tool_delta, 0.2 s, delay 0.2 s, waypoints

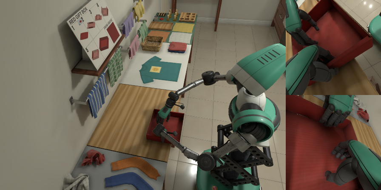R 95 1286 1059, -1 100 0, -73 0 -69, 49, tips 15 20 123, 21 86 125, 4 82 125, -12 85 122, -27 87 109. L 68 1282 890, -5 98 -17, -25 -18 -95, 3, tips 17 -45 123, 21 -63 124, 5 -63 124, -12 -63 121, -27 -63 108. Base. Camera 1303, -4 68 73, 100 6 0

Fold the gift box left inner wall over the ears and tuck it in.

R500495519503501499509t500490501i501496500m500501501r500500500 L499502515500501499497t505464477i499520492m500509497r500503499l500500500 B500500500
